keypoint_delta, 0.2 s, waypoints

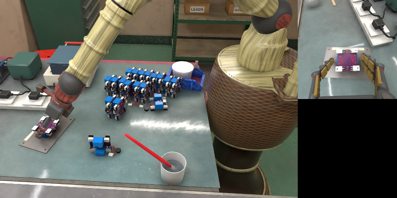R -387 686 674, -54 83 15, 27 0 96, 96. Camera 722, 0 64 77, 100 0 0

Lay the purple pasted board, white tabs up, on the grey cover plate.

R502483499500500501500500501
